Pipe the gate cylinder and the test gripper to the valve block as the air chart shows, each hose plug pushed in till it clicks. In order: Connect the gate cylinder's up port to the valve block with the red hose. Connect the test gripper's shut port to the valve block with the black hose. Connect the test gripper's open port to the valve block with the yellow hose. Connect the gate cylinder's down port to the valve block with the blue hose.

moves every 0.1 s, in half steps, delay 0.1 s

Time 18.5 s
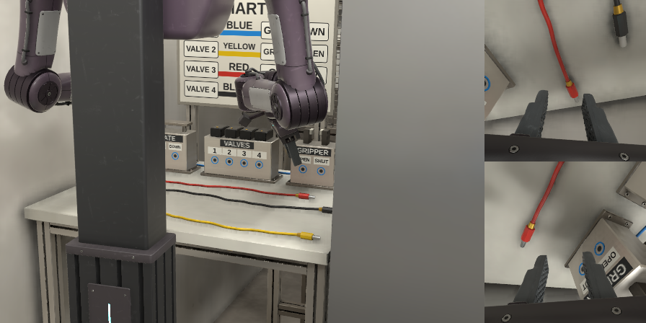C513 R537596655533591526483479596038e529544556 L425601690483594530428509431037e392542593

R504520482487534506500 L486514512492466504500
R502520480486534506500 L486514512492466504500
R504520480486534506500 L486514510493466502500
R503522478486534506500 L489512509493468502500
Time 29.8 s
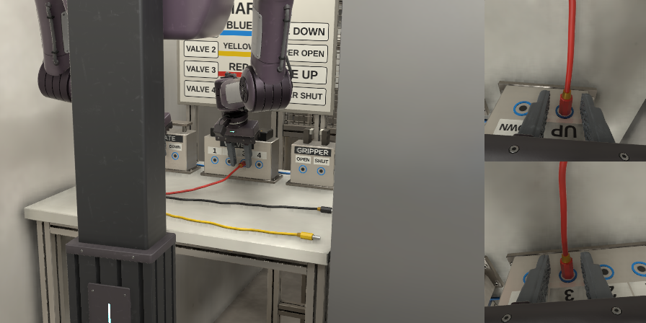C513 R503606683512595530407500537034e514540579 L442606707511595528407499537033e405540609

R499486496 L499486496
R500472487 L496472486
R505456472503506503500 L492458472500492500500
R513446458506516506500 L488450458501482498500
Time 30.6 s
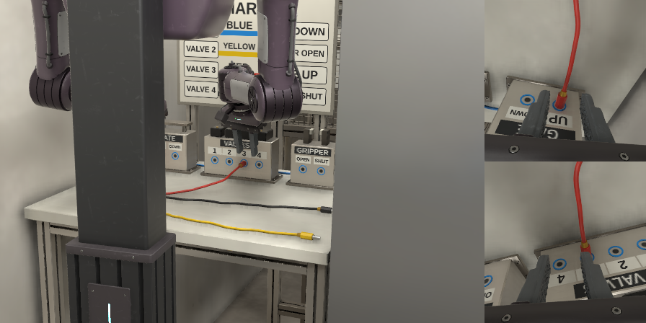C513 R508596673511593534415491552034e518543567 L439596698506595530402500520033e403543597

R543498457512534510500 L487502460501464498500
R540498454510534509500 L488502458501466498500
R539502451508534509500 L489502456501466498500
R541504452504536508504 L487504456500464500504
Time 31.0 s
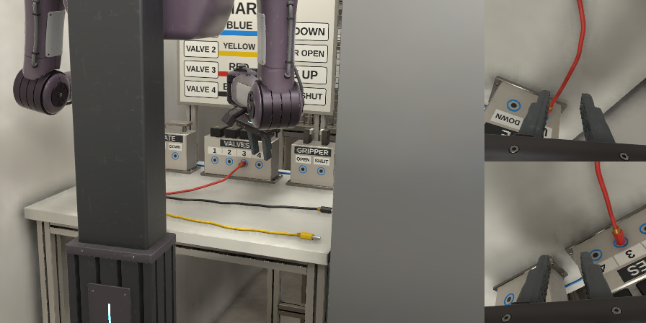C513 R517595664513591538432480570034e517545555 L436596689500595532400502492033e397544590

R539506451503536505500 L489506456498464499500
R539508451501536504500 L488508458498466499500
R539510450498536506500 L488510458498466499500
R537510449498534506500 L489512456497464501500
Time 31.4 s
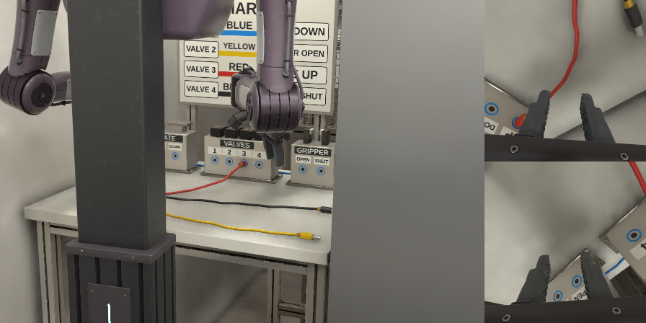C513 R526597654519591536455475586036e517545547 L433598680492595530406503466033e390543586

R535510448496534505500 L487512456497464501500
R533512450494536506500 L487512456496466501500
R531514449492536506500 L489514455494466500500
R532514447492536506500 L491514455495464503500
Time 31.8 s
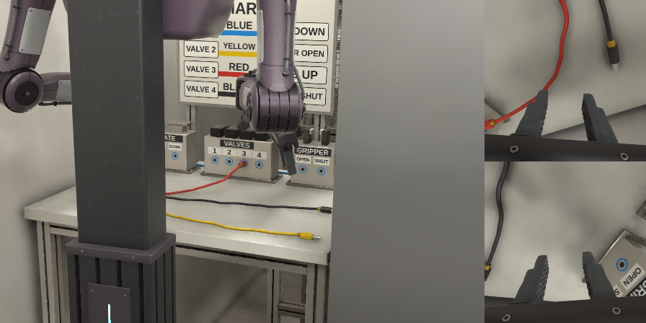C513 R533599643523593528480476595038e517544542 L430600671484596524419501442037e385541585

R534514448492534504500e518498495 L489514455495464503500
R533514450492534504500e520498496 L489514456496466501500
R531514449492534506500 L491514457496468501500
R529514448492534506500 L492514460496470501500
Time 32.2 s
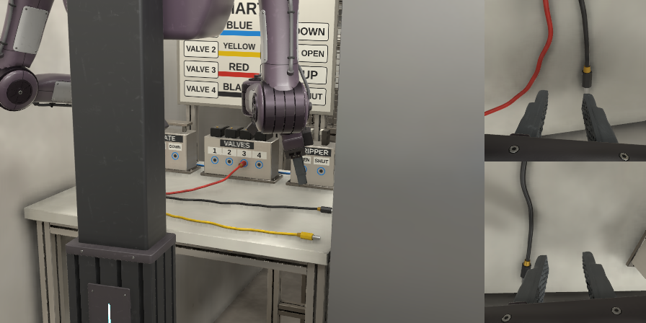C513 R541602632526595516507482598038e520544540 L428604661478596515438498422037e383540585

R528514450490534505500 L495510471496478501500
R525512455492530504500 L497506482497488501500
R520508469495522503500 L499502491500494500500
R511504478495514503500 L497498495500498500500
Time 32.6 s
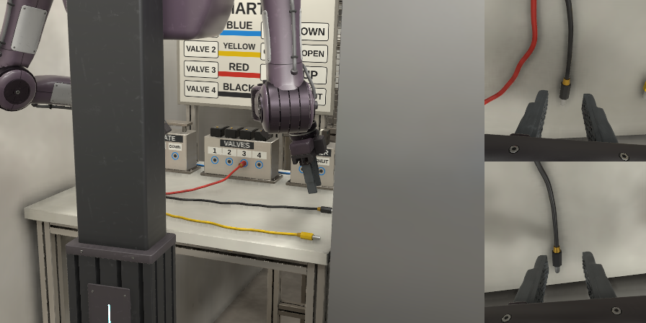C513 R547605621524597504532488594038e522543540 L427606655475597509452496413037e383540584

R506502489497506501500 L499498497
R501500496500502500500
hold
hold
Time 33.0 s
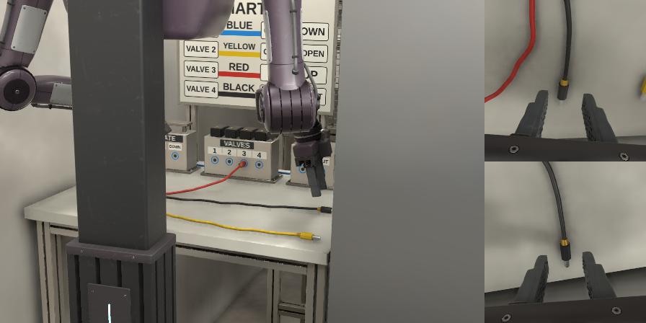C513 R549606619523597500539491592038e523543540 L427606655475597508453496412037e382540584

hold
hold
R500500500
R499500502
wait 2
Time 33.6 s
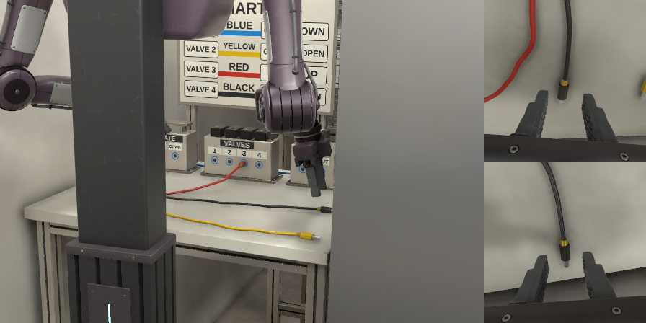C513 R549606619523597500539491592038e523543540 L427606655475597508453496412037e382540584

hold
R503510497496500499500 L496510501502502501500
R508522496490500497500 L491522503506504502500
R512534495485500493500e528500530 L486534506508508502500
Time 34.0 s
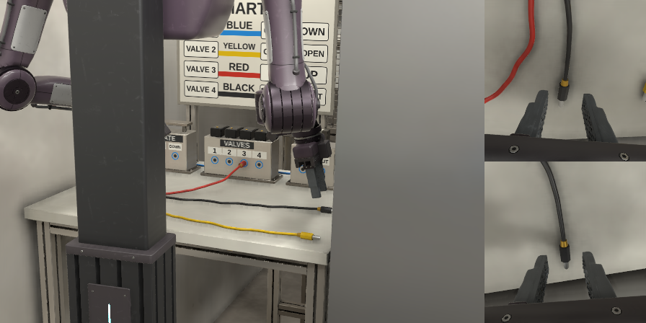C513 R549608619524597498538492592038e523544541 L426608655475596510452496413037e383540584

R514542496482502492500e529500533 L483542507510508503500
R512536495487502494500e509500524 L490536505508506502500
R503524497e488502511 L496524501
hold
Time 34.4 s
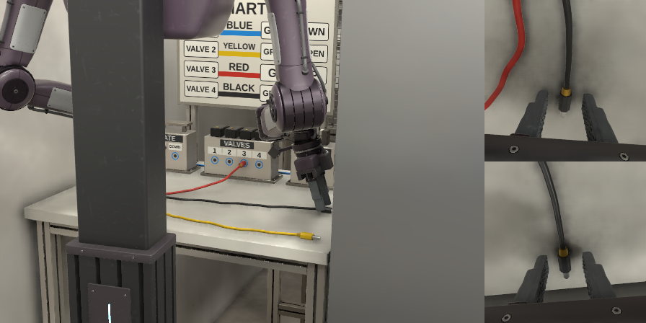C513 R552616619528595488539500592038e527544547 L424616657473595516448500415037e382540583

R499502496
hold
R501500498500500500462 L501500498500500500462
hold
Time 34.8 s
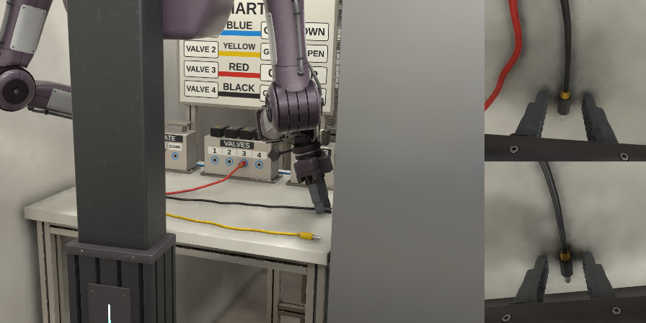C513 R552617618528595488539500592038e526544547 L423617656474595516447500415037e383540582

hold
hold
hold
hold
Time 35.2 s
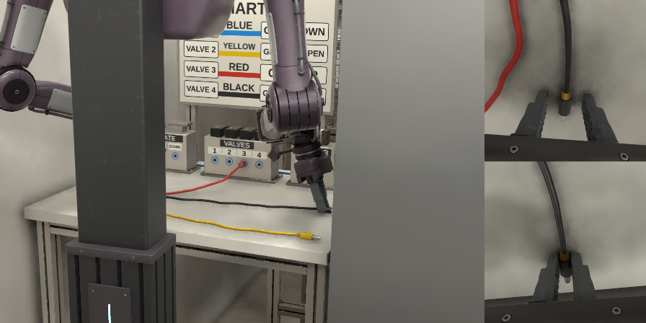C513 R552617619528595488539500592013e526544547 L424617656474595516447500415037e383540582

hold
hold
hold
hold
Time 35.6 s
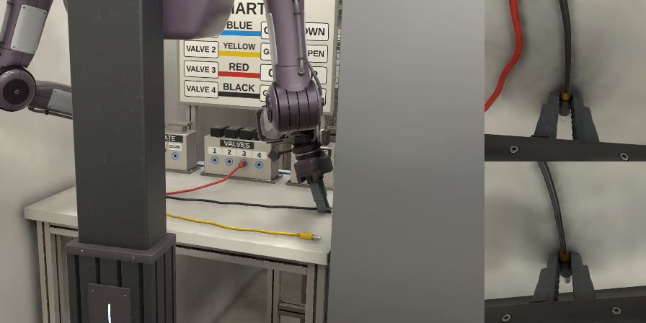C513 R552617619528595488539500592013e526544547 L424617656474595516447500415012e383540582

R498496499 L498496499
R498488499504500501500 L498488499501500498500
R501476498508500502500 L499476497
R501460496511500506500 L501460498499500496500
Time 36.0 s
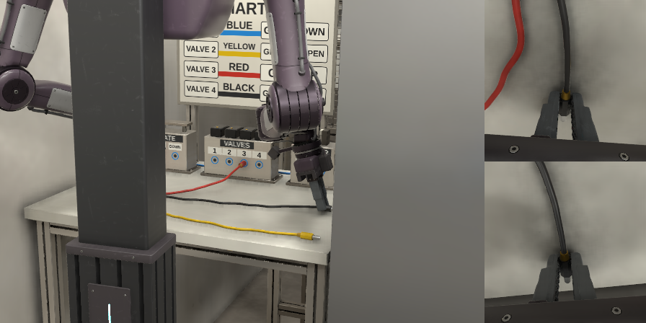C513 R551615619528596490539499592013e526544546 L423615657474595516447500415012e382540582

R501448496515500507500 L501448498497500495500
R501454498513500504500 L501454498497500495500
R499470497510500503500 L499470497
R500486500 L501486498
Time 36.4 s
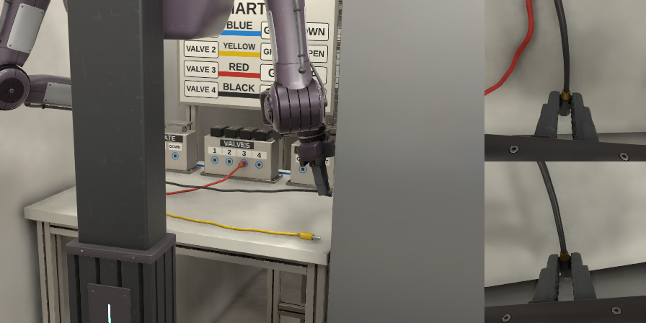C513 R551606618524597499539491592013e526543540 L424606656478596515447501415012e381539580

R500496500
hold
hold
L499498497
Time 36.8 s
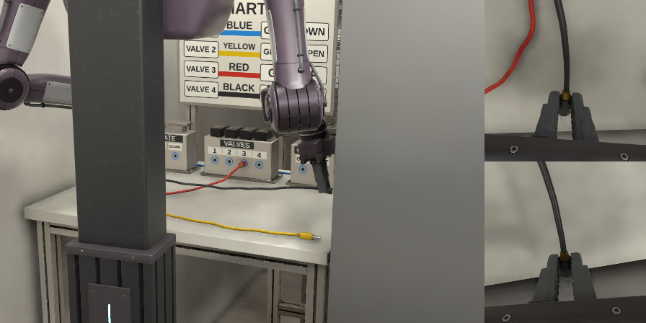C513 R552605619523597500539491591013e526543539 L424605657478596515447501415012e380539580

R499498497502498501500 L501498498
R498496499503494499500 L507496498500504500500
R497494503501488498500 L518492497498510499500
R498492506501480496500 L533488496499518497500
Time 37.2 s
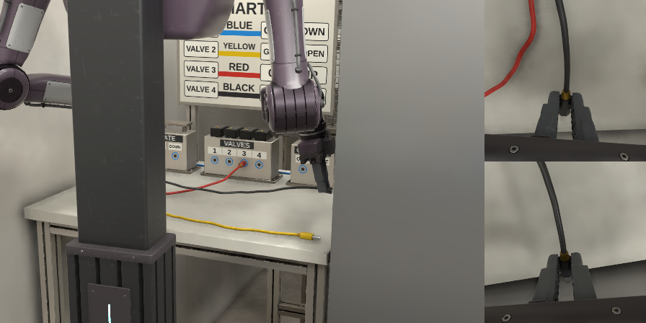C513 R551605619524597501536490593013e524543538 L425605656478596515445501416012e380539581

R498490506504472495500 L546484494501524498500
R496488507506468494500 L552482494501528498500
R495488509507466492500 L557480493499530497500
R495486509504466493500 L563482495499532497500
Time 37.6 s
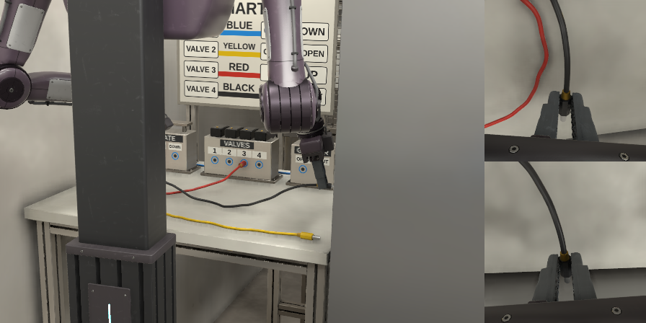C513 R551603621527596510515486598013e522542534 L435601656482597518431501428012e380539584

R495486509504466493500 L564484497501532498500
R495488509506466494500 L566486498501532498500
R495488509506466494500 L568490497501532498500
R493486508504464493500 L570492499500532500500
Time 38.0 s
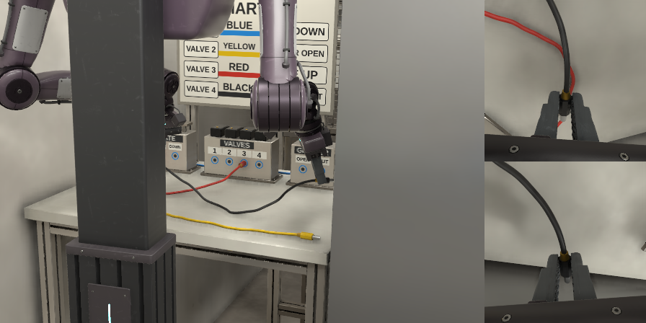C513 R550600623528594520488482598013e518541529 L449598656488597522415502447012e384540589

R494488511504464493500 L573494502500530500500
R494490513504466493500 L575498503501530498500
R494490513504466495500 L577500503503532499500
R495490515504466495500 L578502504503532499500
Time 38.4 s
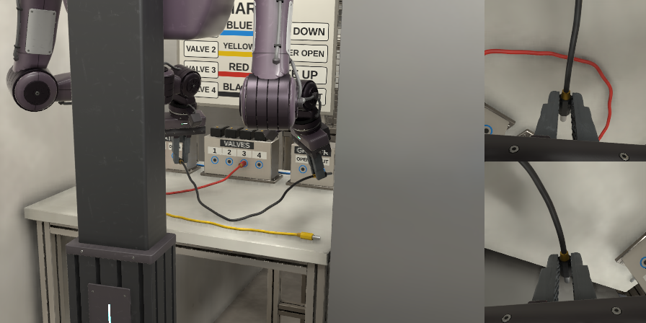C513 R548598626526592530461481590013e513539524 L466598656494597525405502468012e392542594

R495492517504466495500 L578502504503532499500
R495496522502464494500 L580504507503532499500
R495498528501464496500 L580504507504530501500
R499504537499466497500 L580504507504530501500
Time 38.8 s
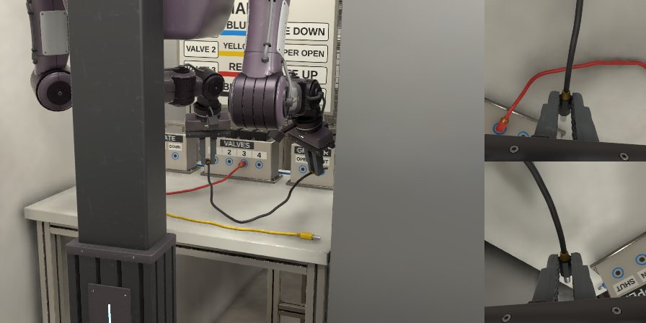C513 R548597631520590538438482576013e509539524 L483599658500596527400502493012e402543600

R501510544494466498500 L577506508503532499500
R503516551492466499500 L575508509503532499500
R504522554491466501500 L569510516503532499500
R504526554489466501500 L554518528503530499500e546486527
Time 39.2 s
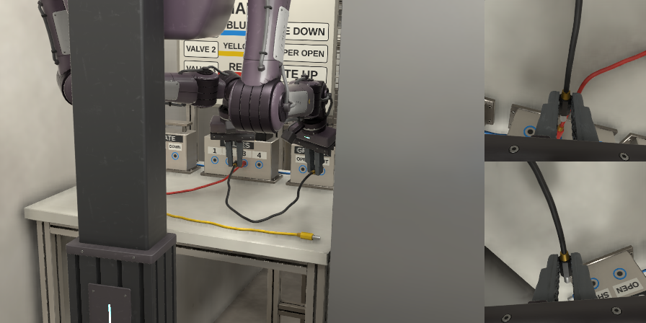C513 R548600641511592538420486558013e509542534 L501601661506596529401501517012e414541605

R503526551490468499500 L538524537503528499500
R504522545494474500500 L523522539503522499500
R505516537496480501500 L515514532500514500500
R504506527498490499500 L507504523500506500500
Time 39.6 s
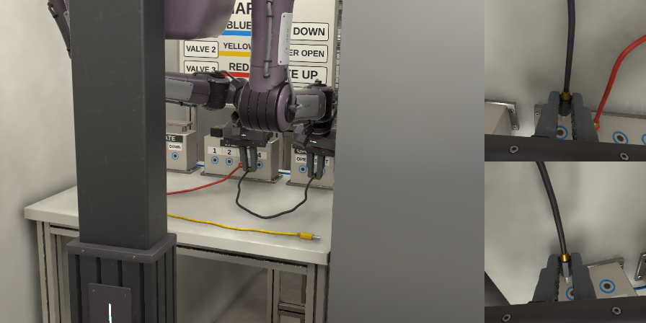C513 R550606653502594533409488540013e513545550 L509606669511595528406501535012e423538610

R506500514 L504500514
R501498504 L500498506
hold
hold
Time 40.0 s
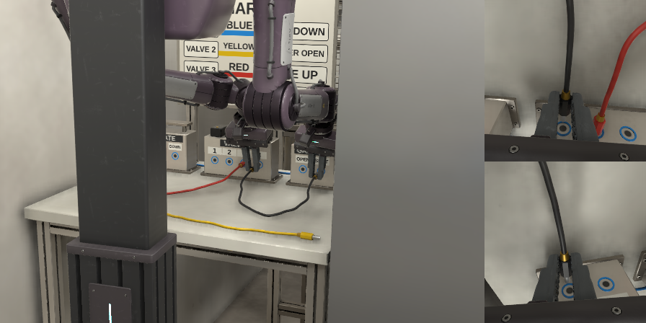C513 R551607656502594533408489537013e515545554 L510606672512595528407501537012e426537612

hold
hold
hold
R497498501 L496498499
hold
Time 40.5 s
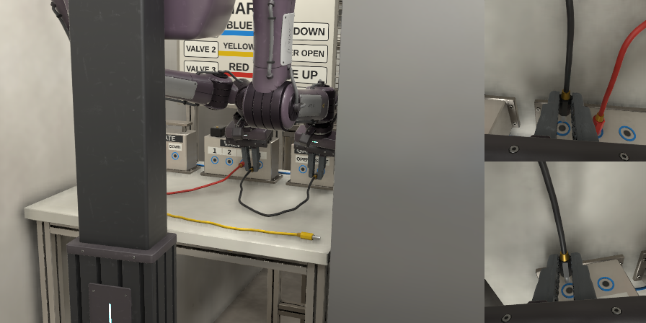C513 R551607656502594533408489537013e515545554 L510606672512595528407501536012e426537613

R496496499
L496498499
hold
L498498499
R501498504498498499500 L501498504
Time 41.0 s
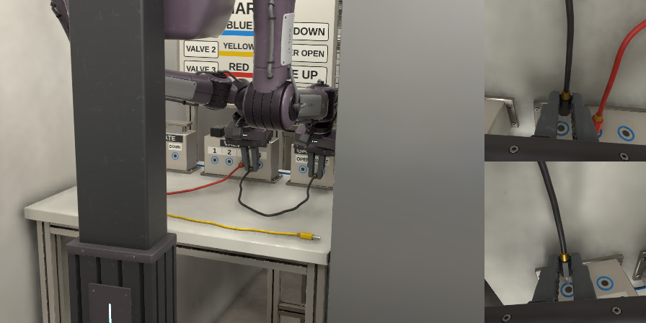C513 R550606656502594533408489537013e515545555 L510606672512595528407501536012e426537612

R505498512 L505496512502502501500
R507498519 L507498519
R506498521500498500500 L507498519
R507498519 L507496519
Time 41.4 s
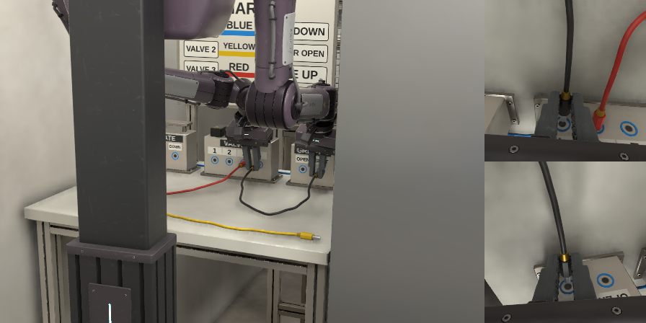C513 R551606659502595532408489537013e517545558 L511606675511595529407500537012e428535614

R507496519501500498500 L505498516
R507496519 L505498518
R507498523 L507498523
R509498526 L509498526
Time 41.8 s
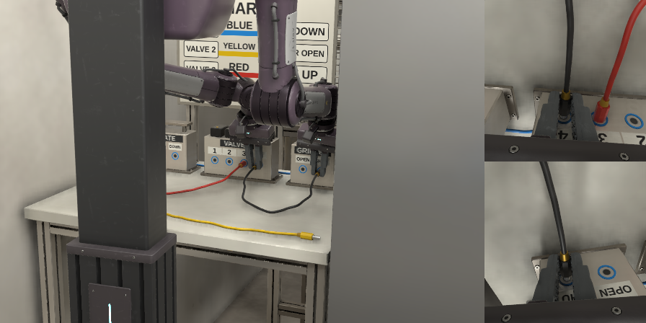C513 R553606662502595531407490536013e519544562 L512606678511595529407500537012e431533616

R508498528 L510498528
R510498528 L510498528
hold
R503498516 L505498516
